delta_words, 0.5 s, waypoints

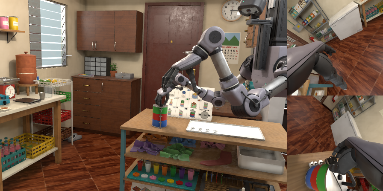R 147 389 1840, -11 96 24, -90 1 -44, 31, tips 15 23 124, 23 70 125, 5 70 125, -12 41 62, -27 38 57. L 145 143 972, 0 100 0, 100 0 1, 96, tips 15 12 123, 26 -105 124, 5 -106 125, -16 -106 122, -40 -102 103. Base. Camera 1357, 1 18 98, 100 -4 0

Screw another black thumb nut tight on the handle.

R right 2 up 1 away 2 tipnear 1 ccw 55 open 1t500500500i500500500m500500500r500499504l500500502 L right 0 tipaway 0 B500500500
